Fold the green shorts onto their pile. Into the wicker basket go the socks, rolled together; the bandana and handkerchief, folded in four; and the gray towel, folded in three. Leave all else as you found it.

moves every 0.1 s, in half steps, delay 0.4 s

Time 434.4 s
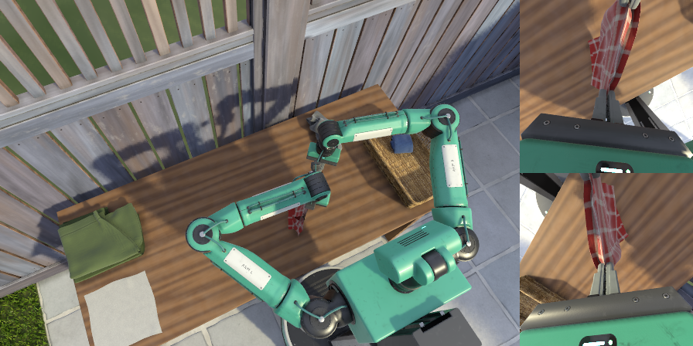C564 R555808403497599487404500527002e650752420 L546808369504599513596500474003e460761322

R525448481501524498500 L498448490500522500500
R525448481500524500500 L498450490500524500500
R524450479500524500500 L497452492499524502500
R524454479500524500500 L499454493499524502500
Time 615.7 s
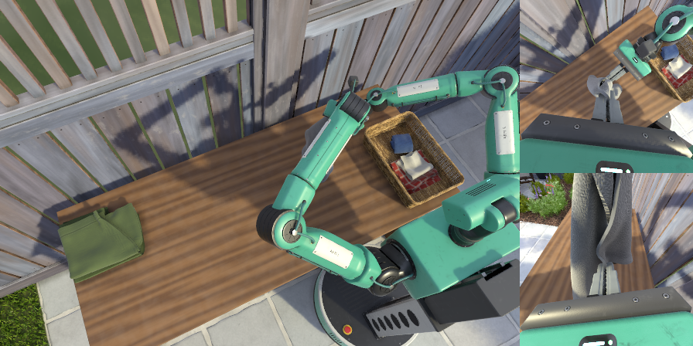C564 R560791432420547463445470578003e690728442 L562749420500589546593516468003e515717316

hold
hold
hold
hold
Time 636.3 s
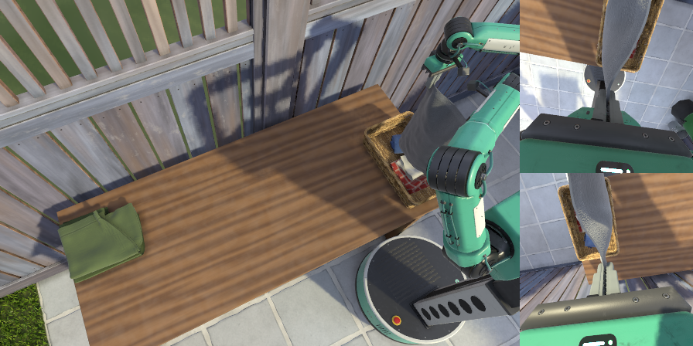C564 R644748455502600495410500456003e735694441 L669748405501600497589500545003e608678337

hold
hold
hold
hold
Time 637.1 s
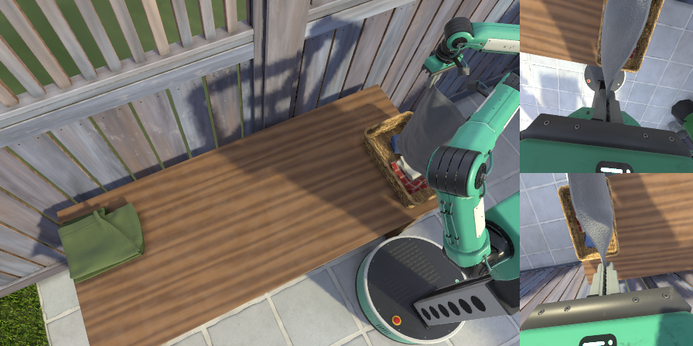C564 R644748455502600495410500456003e735694441 L669748405501600497589500545003e608678337

hold
hold
hold
hold
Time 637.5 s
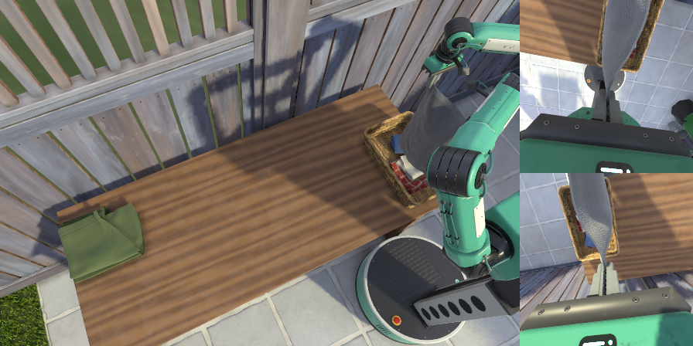C564 R644748455502600495410500456003e735694441 L669748405501600497589500545003e608678337

hold
hold
hold
hold
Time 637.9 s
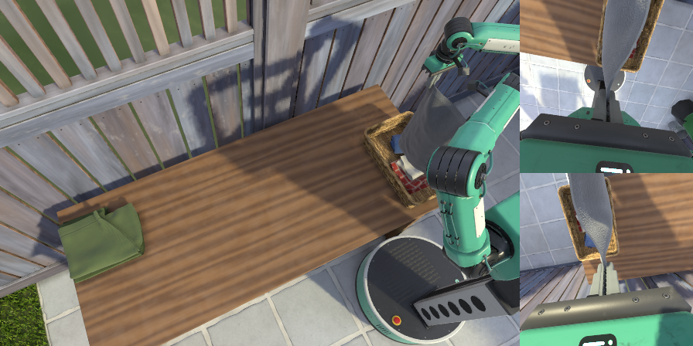C564 R644748455502600495410500456003e735694441 L669748405501600497589500545003e608678337

hold
R501502498 L501502498
R499504497 L499506497
R495510497 L496510495
R491516495 L491514495
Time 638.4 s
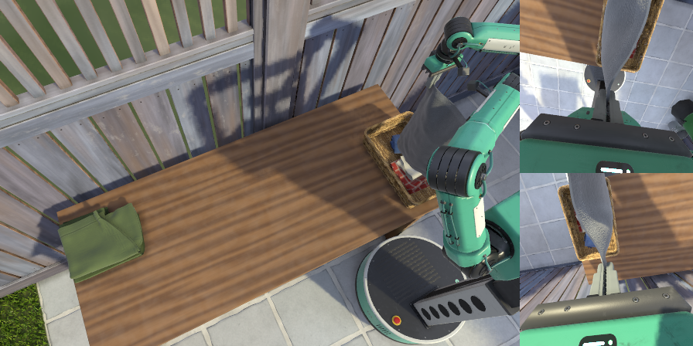C564 R644748455502600495410500456003e735694441 L669748405501600497589500545003e608678337

R489522496 L489520496
R486524497502498501500 L487526495
R486528497 L488530493e489508503
R487530495502500501500 L488530493e490506501
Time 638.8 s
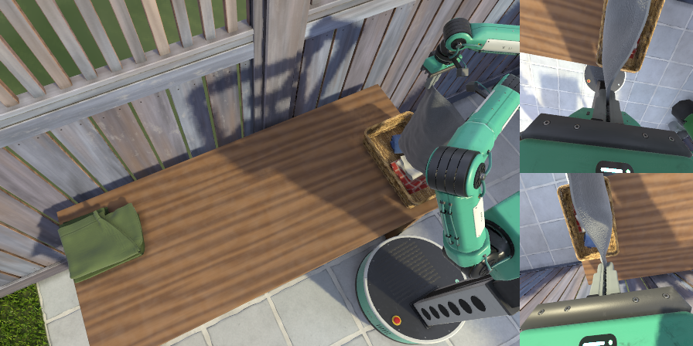C564 R643749455502600495410500456003e734695441 L668749405501600497589501545003e608678337

R487532495 L490532494e488508505
R489532496 L490532494e487510506
R491532495 L491532492e489510507
R491532495 L492532493e491508508
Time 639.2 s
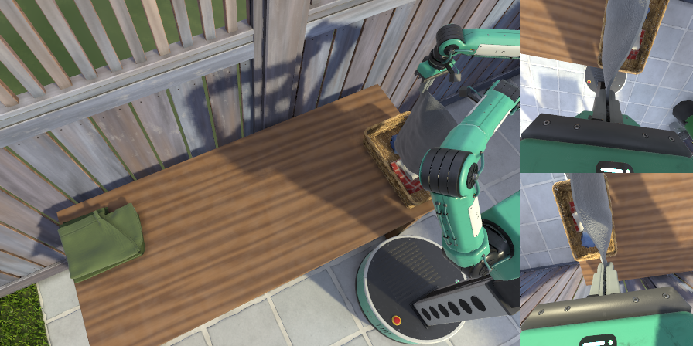C564 R640755455502600496411500455003e732697442 L665755404501600497589500545003e605680337

R494532494 L494534494e492508509
R496532495 L496534495e492508509
R496532495 L497532494e491508511
R496530495 L497530494e493508512
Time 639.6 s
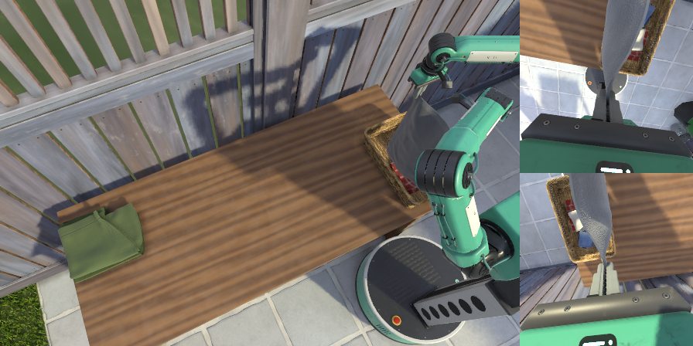C564 R637762454502600497411500455003e729699443 L662762403501600497589500545003e603681338

R496526495 L496526495e494506510
R498520496 L498520496e495506509
R500514496 L500512496e496504507
R500508496 L502508497e497504505
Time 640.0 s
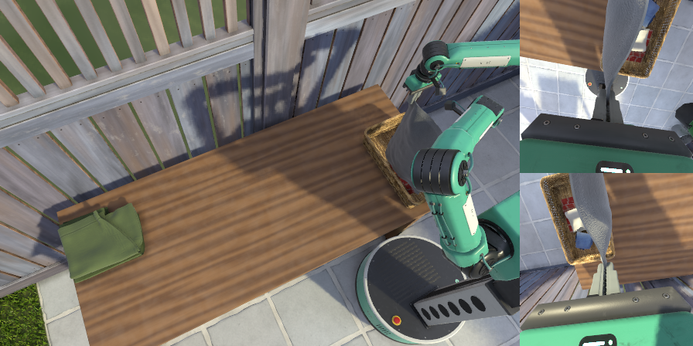C564 R635770454502600497411500455003e726702444 L661770402501600497589500545003e601683340

Le498502503
R503500499 L501500498
hold
hold
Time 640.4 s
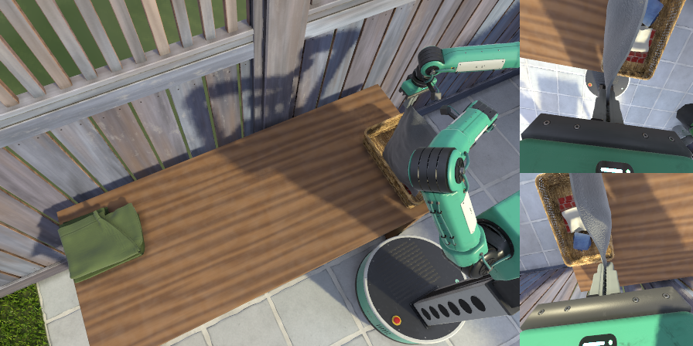C564 R634774453502600497411500455003e725703444 L660774402501600497589500545003e601684341

hold
hold
hold
hold
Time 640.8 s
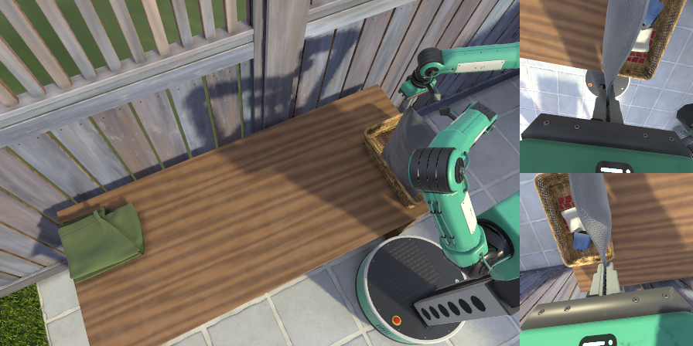C564 R634775453502600497411500455003e725703445 L660775402501600497589500545003e601684341

hold
hold
hold
hold
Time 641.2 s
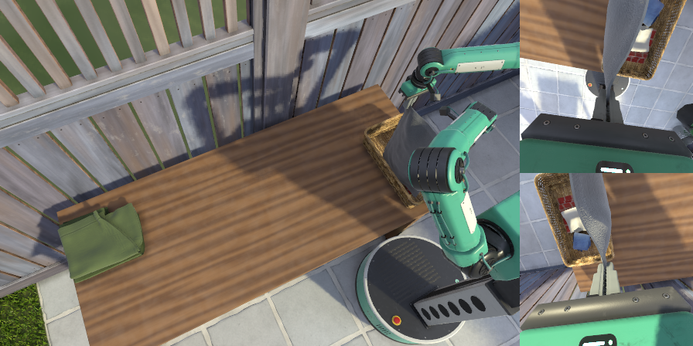C564 R634775453502600497411500455003e725703445 L660775402501600497589500545003e601684341

hold
hold
hold
hold
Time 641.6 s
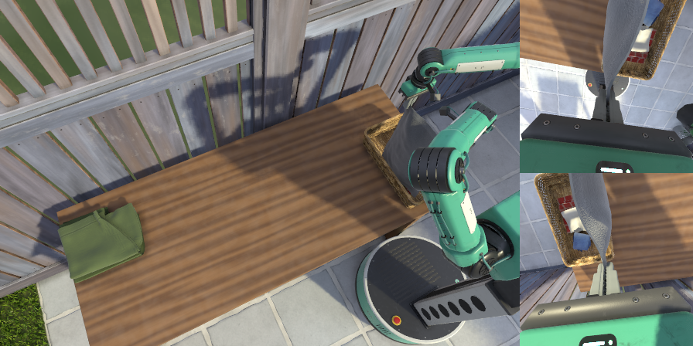C564 R634775453502600497411500455003e725703445 L660775402501600497589500545003e601684341

hold
hold
hold
hold
hold
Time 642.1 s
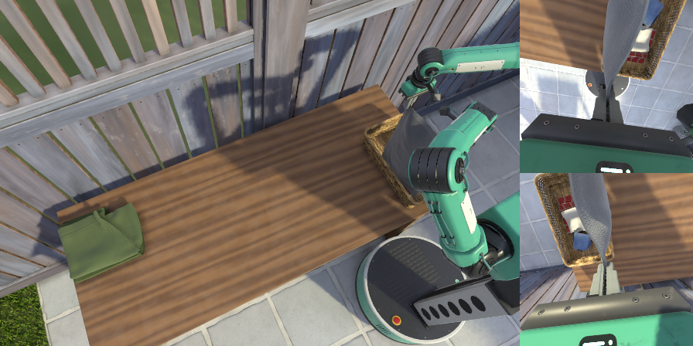C564 R634775453502600497411500455003e725703445 L660775402501600497589500545003e601684341

R501500498 L501502498
R499504497 L501504498
R498510496 L499510497
R499514495 L498514496
R499518495 L499518495
R498518496 L499520495
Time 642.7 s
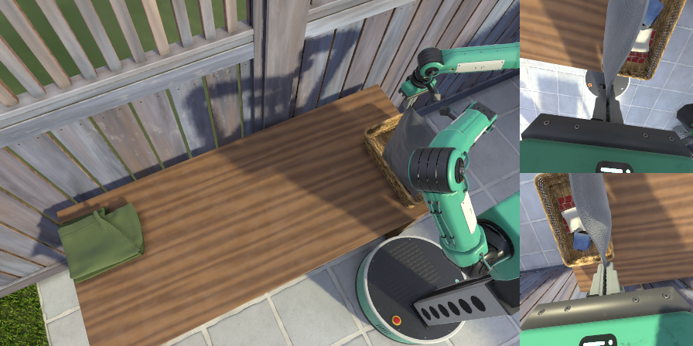C564 R634775453502600497411500455003e725703445 L660775402501600497589500545003e601684341

R501520498 L501520498e502504513
R507518499501500503500 L506518501e509500517
R512516502500500504500 L512516502499500502500
R518514505497498505500 L518514505498498503500
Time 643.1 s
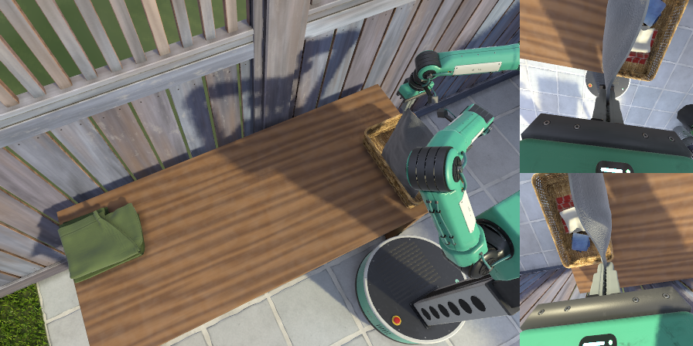C564 R633779453502600497411500455003e723705445 L659779401501600497589500545003e600685342

R519514506497498505500 L521514507498498503500
R521512507 L520514509498500503500
R521510507498500503500 L521512507498500503500
R519510506497500505500 L519510506500500504500
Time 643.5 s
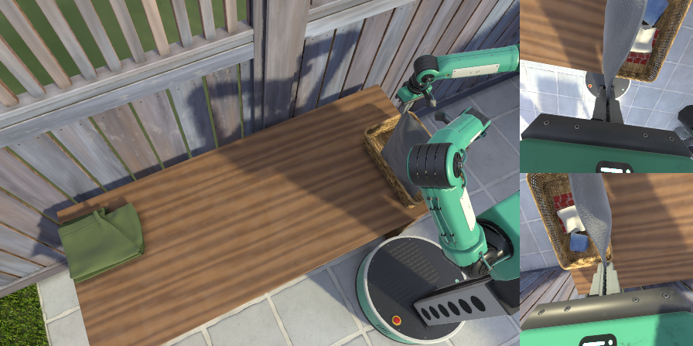C564 R634783453500600496411498455003e726706447 L660783402500600496590501545003e603684346

R521510507497500505500 L521510507499500506500
R521510507498500503500 L521510507
R521510507498500503500 L521512507498500503500e530500529
R519512506498500503500 L519512506498500503500
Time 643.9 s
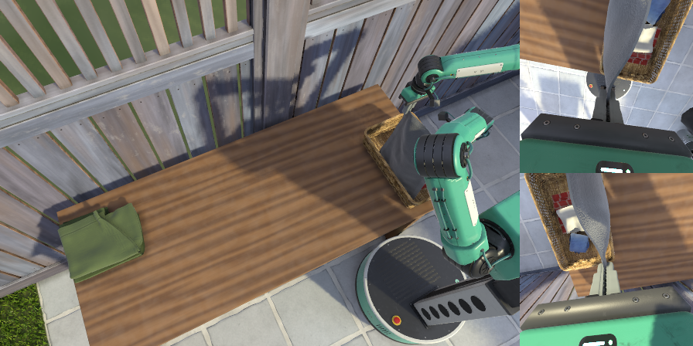C564 R638786455497600495411495455003e731707450 L664786404498600495589505545003e607684352

R519512506500500504500 L519512506498498503500
R519512506500500504500 L519512506498498503500
R519512506498500503500 L519514506498500503500
R518514505498500503500 L518514505498500503500
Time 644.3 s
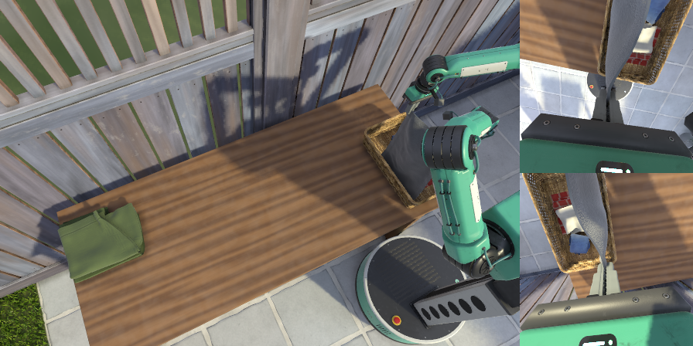C564 R641788457495600493411492455003e734708452 L667788406495600494589507544003e612684356

R518514505498498503500e516506509 L517514507500500504500
R519512506498500503500 L517514507500500504500
R518512505498500503500 L518514505
R518514505 L519514506499500502500
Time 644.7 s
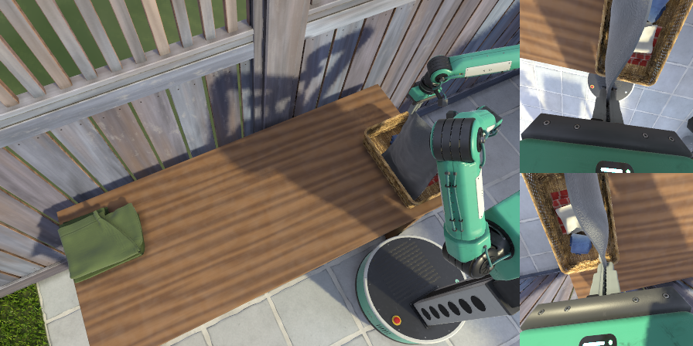C564 R646791459492599492411489456003e740709455 L672792408492599492589511545003e618684363

R518514505 L519514506
R518514505 L517514507
R518516505 L518514505e520508521
R518516505 L518516505e521508519
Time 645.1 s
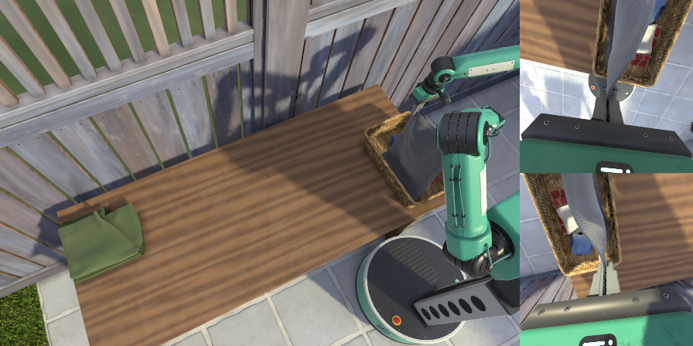C564 R649794461490599491411487456003e743710456 L675794409490599491589513544003e622685366

R518514505 L518516505
R518514505 L518514505
R517514507 L518514505
R518516505 L516516504
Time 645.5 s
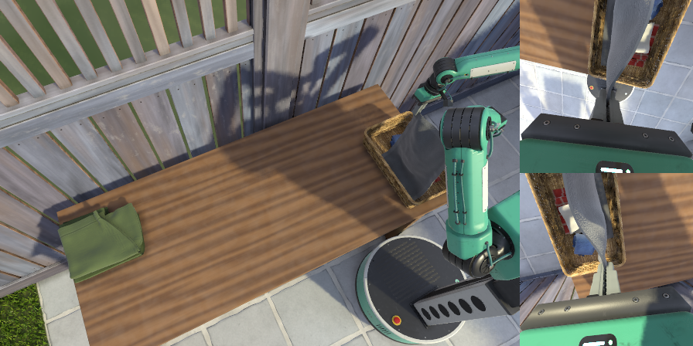C564 R653798463489599491412486455003e747712458 L679798412490599491589513544003e628687372

R518514505 L515516506
R518514505 L517516507
R516514504 L518516505
R516516504e515522513 L516516504
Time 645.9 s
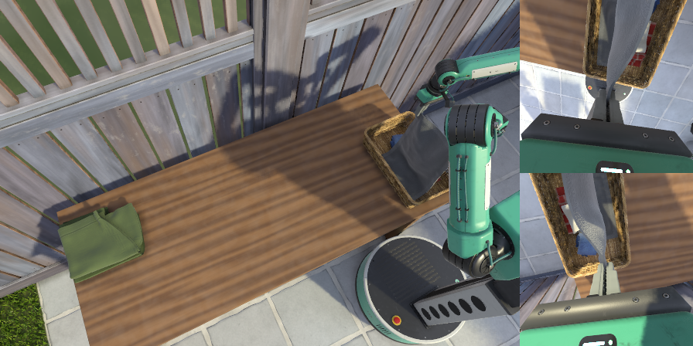C564 R657802465489599491412486455003e750713460 L683802413490599491589513544003e631689375

R516516504e518528517 L516516504
R516516504e518528517 L516514504
R517514507 L518516505
R516516504 L515516506
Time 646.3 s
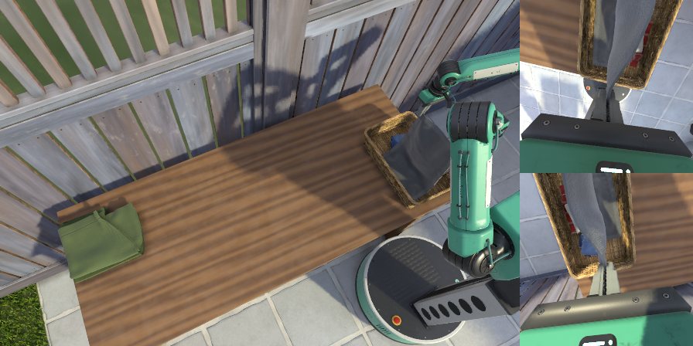C564 R661805466489599491412486455003e753715461 L687806415489599491589514544003e635691379

R514514503 L514514503
R511510501 L511510501
R506506501 L508506502
R504504500 L504504500e509506508
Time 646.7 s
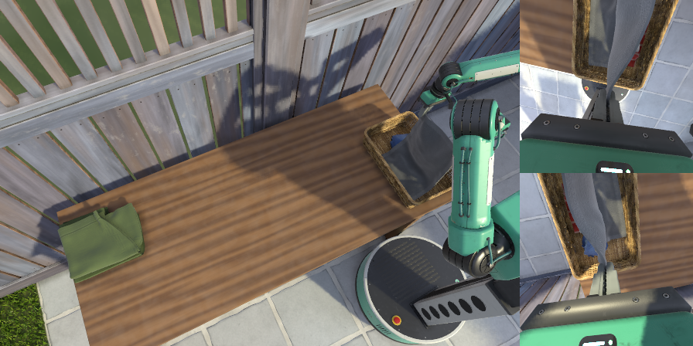C564 R664809468489599491412486455003e756719463 L690809417490599491589513544003e638693382

Le507504504
hold
hold
L499498497
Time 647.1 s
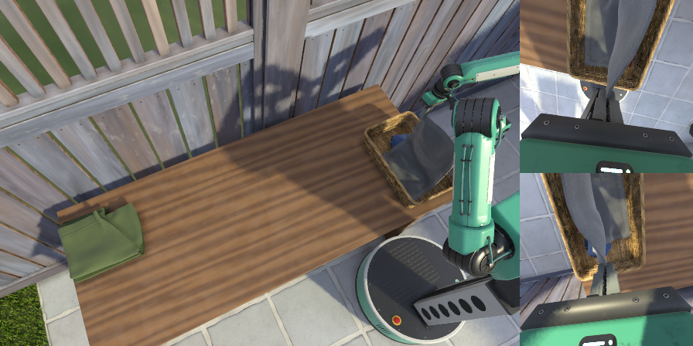C564 R666812469490599491412486455003e758720464 L692812418490599491589513544003e641695385

R499498497
hold
hold
R498498496
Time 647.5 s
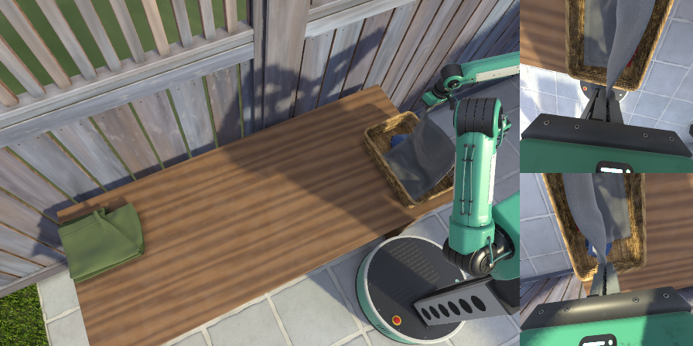C564 R667812470490599491412486455003e758720464 L693812418489599491589513544003e641695384

hold
hold
hold
hold
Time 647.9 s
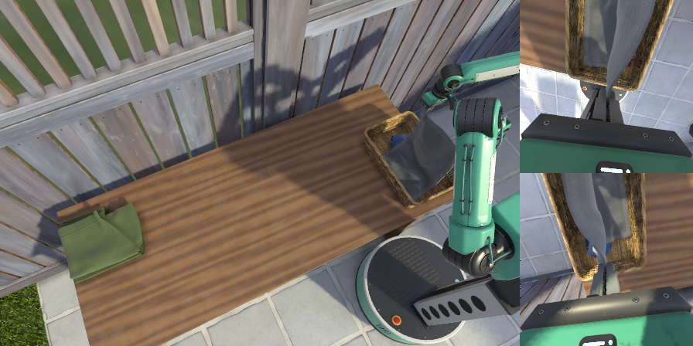C564 R667812470490599491412486455003e758720464 L693812418490599491589513544003e641695384

hold
hold
R498500496 L498500496
R496502495 L494502494501500498500
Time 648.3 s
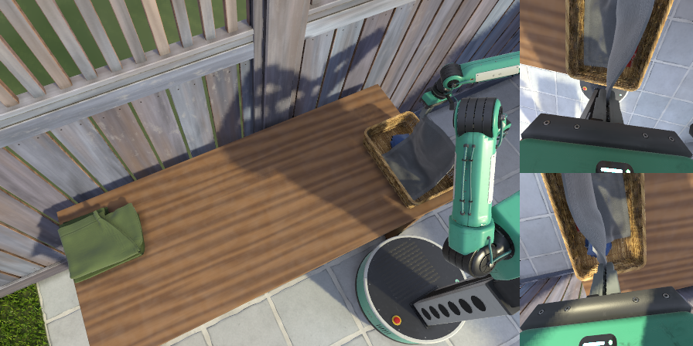C564 R666812470490599491412486455003e757720464 L693812418490599491589513544003e641695384

R491504492502500497500 L491504492502500497500
R487506490503500495500 L487506490503498495500
R484510488504500493500 L484510488504498493500
R482512487505500491500e465512501 L482512487504500493500
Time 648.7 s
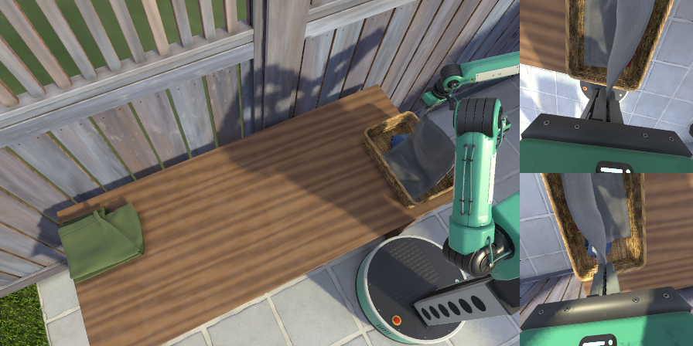C564 R666812469490599491412486455003e757720464 L692812418490599491589513544003e640695384

R480512486507500492500e464518503 L481512489505500491500
R482510487507500492500e464518503 L482512487503500490500
R482510487505500491500 L482512487503500490500
R482512487505500491500 L482512487504500493500
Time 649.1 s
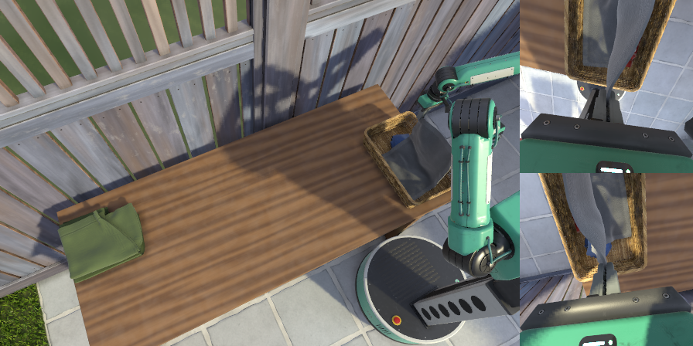C564 R663815468495600493411492455003e751721464 L689815417495600494589508545003e636695383

R481512489505500491500 L481512489504498493500
R481510489504500493500 L482512487505498491500
R482512487504498493500 L482514487505500491500
R482512487504498493500 L484514488504500493500e481504496
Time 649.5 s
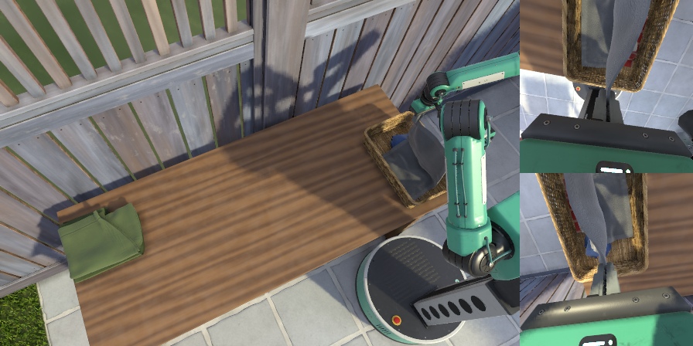C564 R659818466501600497410499455003e743723463 L685818415501600496589501545003e630695382

R482512487505500491500 L484514488504500493500e483504497
R484512488504500493500 L483512490504500493500e480504495
R482512487504500493500 L481514489504500493500e476508498
R481514489504500493500 L484514488504500493500
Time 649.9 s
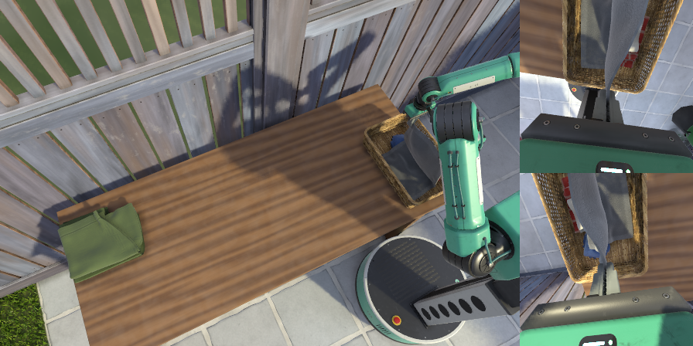C564 R655820464505600500411504455003e737723462 L682820413506600499589495545003e627696381

R481512489504500493500 L484514488504500493500
R484514488504500493500 L484516488504500493500
R485514489504500493500 L484516491504500493500
R485514489504500493500 L485516489504500493500
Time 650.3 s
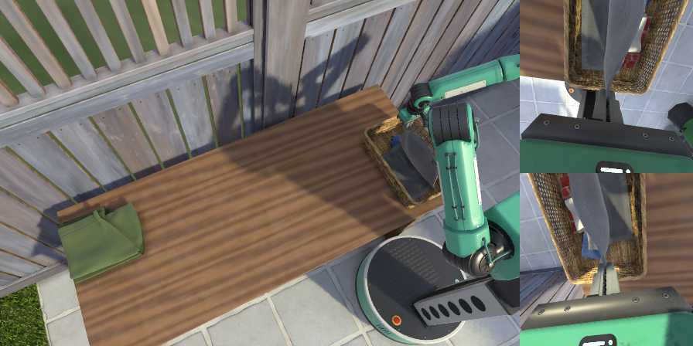C564 R651823462511599502411511455003e728725459 L678824411512599502589489545003e623696380

R483514490504500493500 L485516489504500493500
R483514490504500493500 L485514489504500493500
R485514489504500493500 L485514489504500493500
R485514489504500493500 L485516489504500493500
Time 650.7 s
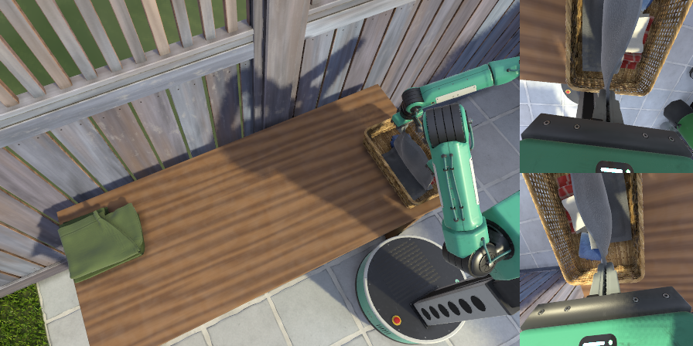C564 R647827460516599505412516456003e720727457 L674828409517598504588483544003e620697379

R484514488504500493500 L485516489504498493500
R484514491504500493500e470532492 L484516491504498493500
R484516491504500493500e474538497 L484516491503500495500
R485516489503500495500e476538498 L487516490503500495500e475520504
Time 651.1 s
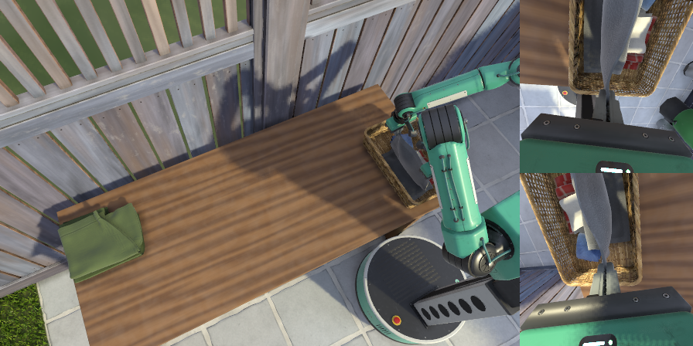C564 R643830458521597507413522456003e713730454 L671831407522597507587478544003e618698379

R485516489503500495500 L488516489503500495500e452532500
R486516492503498495500 L486518488503500495500e431544495
R484516491503498495500 L485518489503500495500e431546493
R484516488503500495500e475536491 L485518489503500495500e438544492
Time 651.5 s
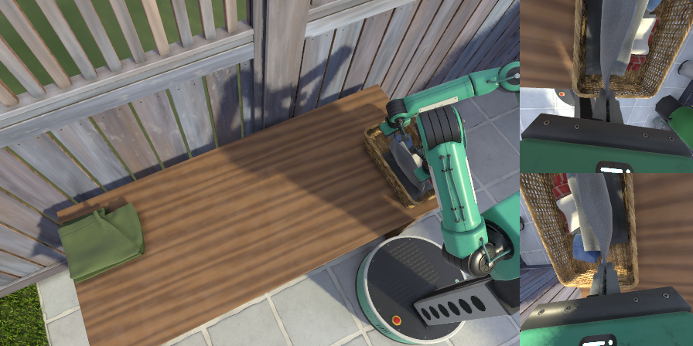C564 R640834456526596509414527457003e708736453 L667835406526596509586473544003e616699379

R485516489503500495500e478540494 L488518489503500495500e440544491
R486516492503500495500e479540493 L488518489503500495500e444544489
R488516493503500495500e480538491 L488520489503500495500e450544487
R487516490503500495500e480538491 L488518489503500495500e455540486
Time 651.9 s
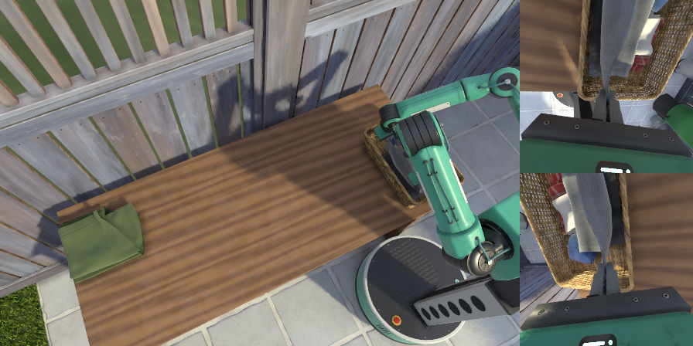C564 R636838454529595511415531457003e703741451 L663839404529595511585469543003e604707378

R489514491e482536492 L490516490e461536487
R491512492502500497500e484532491 L492512493502500497500e469530489
R494508494502500497500e486524492 L496508495e475524491
R498504496 L498504496501500498500e480520491
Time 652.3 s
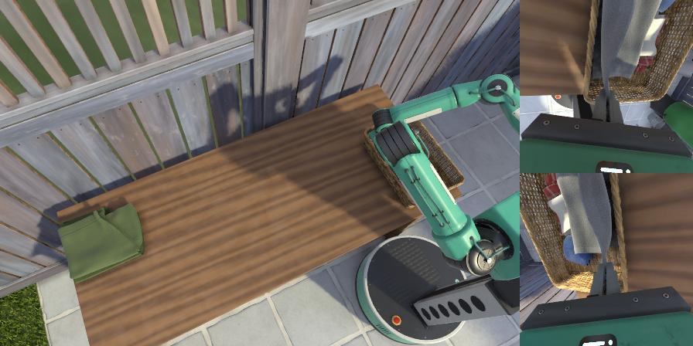C564 R633841453532594513416534458003e700747450 L661843402533594513584465542003e595714376

L502502497
hold
hold
hold
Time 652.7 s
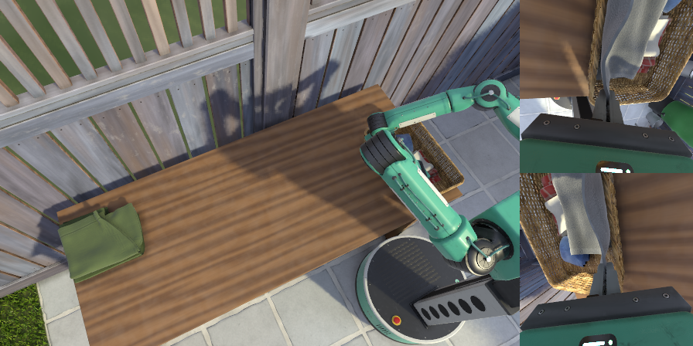C564 R631844451535593514417537458003e697752448 L658845401535593513583463542003e587721372

hold
L504500498
R504498500 L505500499
hold
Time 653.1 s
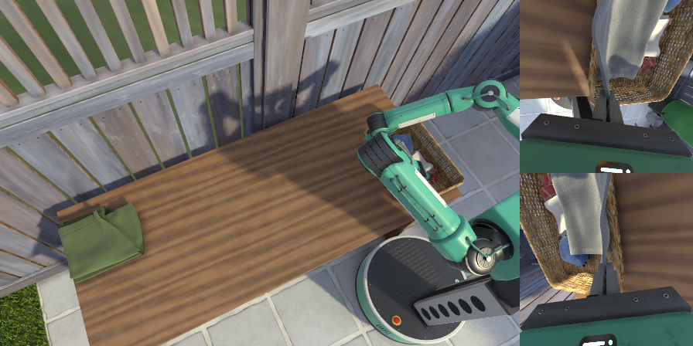C564 R631844451534593514417537458003e697753448 L658845401535593513583463542003e585722371

hold
hold
hold
R501496498 Le496506500
R499494497 Le489512496
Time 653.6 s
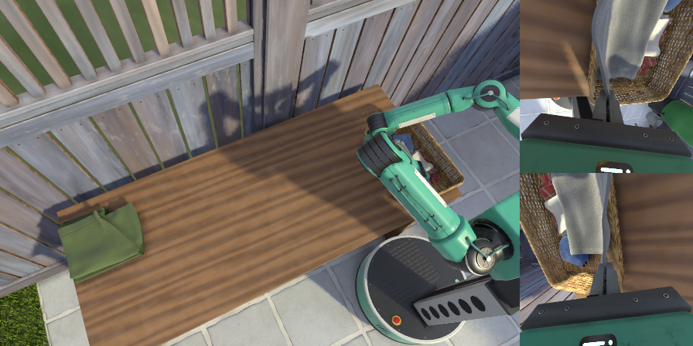C564 R631844452535593514417537458003e697753448 L659845401535593513583463542003e585722372

R496492495 Le486516492
R492492493 L502500497e484516491
R492494493 L502500497e486518492
R494496494e497518498 L501502498e487518495
